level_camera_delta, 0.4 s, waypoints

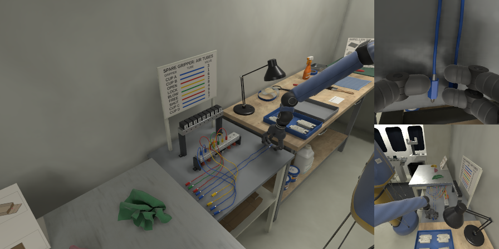R 477 929 1118, -14 97 19, -61 -24 76, 14, tips 0 -19 158, 15 18 160, -15 18 160. Base. Camera 941, -4 54 84, 100 7 0

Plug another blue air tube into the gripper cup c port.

R506508494493500495501i500499500m500500500 B500500500
